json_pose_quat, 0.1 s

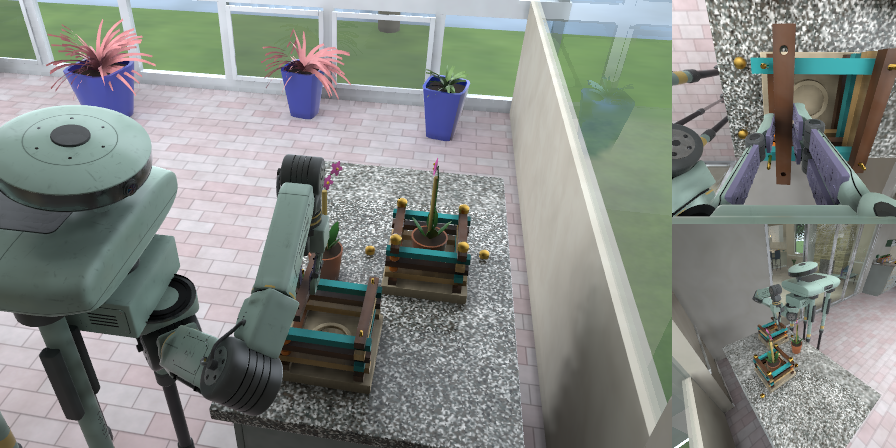R 482 115 179, 0 0 -100, 100 -2 0, 19. Base. Camera 688 -748 967, -14 80 -59, 99 17 0
{"arm": {"position": [0.482, 0.115, 0.179], "rotation": [0.001, -0.715, -0.699, 0.002], "gripper": 0.019}, "base": [0.000, 0.000, 0.000]}

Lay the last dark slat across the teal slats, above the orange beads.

{"arm": {"position": [0.473, 0.111, 0.179], "rotation": [0.001, -0.717, -0.698, 0.001], "gripper": 0.000}}
